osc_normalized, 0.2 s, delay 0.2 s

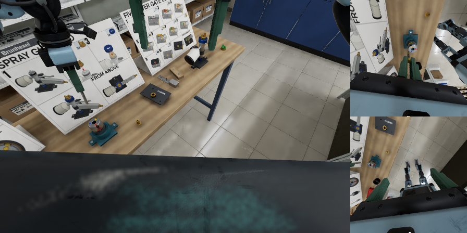R 366 6 393, 0 0 -100, 0 -100 0, 110. L 420 307 218, -21 4 -98, -78 -61 15, 7. Base. Camera 111 2 530, 56 2 -83, 4 -100 0

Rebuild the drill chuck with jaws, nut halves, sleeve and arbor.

[0.000, 0.000, 0.000, 0.000, 0.000, 0.000, -1.00, -0.003, -0.001, -0.014, -0.007, 0.005, -0.025, 1.00, 0.000, 0.000, 0.000]
